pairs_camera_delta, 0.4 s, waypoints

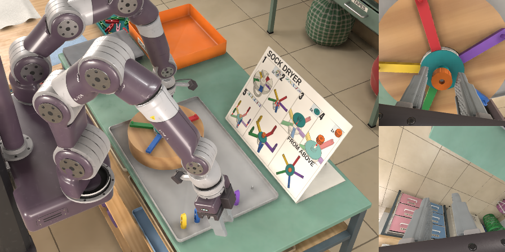R 79 229 1326, 26 74 62, 38 -67 64, 33. L -77 -21 1833, -1 71 70, 4 70 -71, 44. Base. Camera 2247, 1 -71 -71

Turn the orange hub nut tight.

R: position x=+0 y=+0 z=+0 | L: position x=+0 y=+0 z=-1 rotation rx=+0.5 ry=-1.5 rz=-1.3 grip=-44 | base forward=+0 left=+0 turn_left=+0.0
